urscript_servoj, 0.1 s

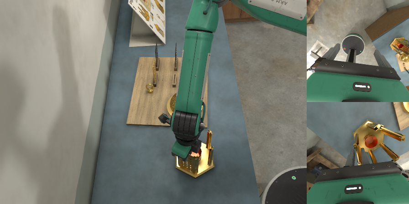R joints -58 119 19 106 -85 46 -75, 488 -470 130, 0 0 -100, -95 -31 0, 20. L joints 107 16 -94 102 -74 88 -95, 500 -27 400, 0 0 -100, 0 -100 0, 110. Torso joints 806. Base. Camera 788 -156 1026, -33 -50 -80, -75 65 -10
servoj([-1.0100, 2.0740, 0.3326, 1.8509, -1.4814, 0.8023, -1.3010]) # right
rq_move(209) # right
servoj([1.8696, 0.2813, -1.6369, 1.7792, -1.2897, 1.5298, -1.6582]) # left
rq_move(0) # left
set_torso([0.806])
set_base([0.000, 0.000, 0.0000])

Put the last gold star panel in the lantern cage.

servoj([-0.9893, 2.0684, 0.3280, 1.8593, -1.4783, 0.8161, -1.3027]) # right
